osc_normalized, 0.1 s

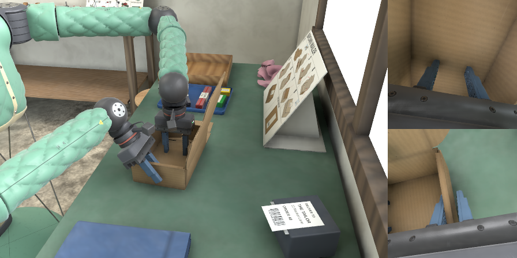R 754 -129 37, 58 0 -82, -1 -100 0, 18. L 752 35 15, 0 -1 -100, -100 1 0, 49. Base. Camera 1055 -877 650, -22 83 -51, 97 25 -1

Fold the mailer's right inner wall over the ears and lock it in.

[0.001, 0.009, -0.005, -0.002, 0.005, 0.000, 0.87, 0.002, -0.001, -0.002, 0.000, 0.000, 0.000, 0.10, 0.000, 0.000, 0.000]
